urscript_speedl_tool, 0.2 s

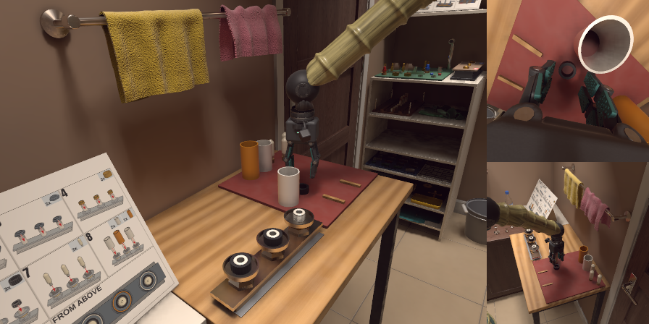R 144 397 821, 1 100 0, -93 0 36, 54. Camera 1315, -2 41 91, 100 6 0

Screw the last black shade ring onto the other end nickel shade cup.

speedl(in_tool([-0.001, -0.002, 0.021, 0.00, 0.00, 0.00]), a=5)
rq_move(132)
